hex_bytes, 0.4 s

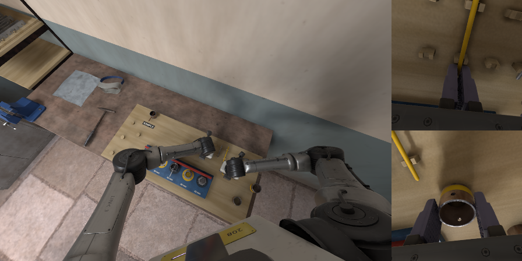R 175 783 59, 0 100 0, 88 -1 -48, 48. L 50 794 161, 0 100 0, 91 0 -42, 4. Base. Head -19 69. Camera 830, 0 93 36, 100 0 0

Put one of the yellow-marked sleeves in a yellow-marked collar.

8007FC80080080080098D7F5805741800800800FFF800800800800800
